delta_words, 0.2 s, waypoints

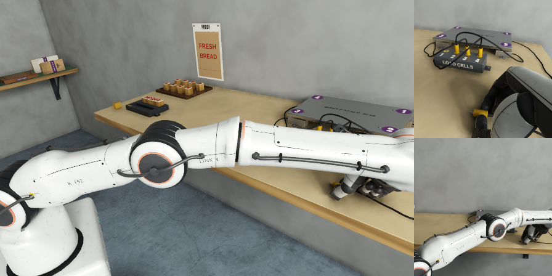R 301 476 591, -35 86 37, 73 0 69, 1, tips 25 49 154, 26 81 157, 9 61 105, -14 57 94, -30 55 85. Camera 475, -4 45 89, 100 9 0

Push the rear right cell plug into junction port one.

R down 1 tipaway 0 close 1t501511495i502489494m500500495r500500496l501501496
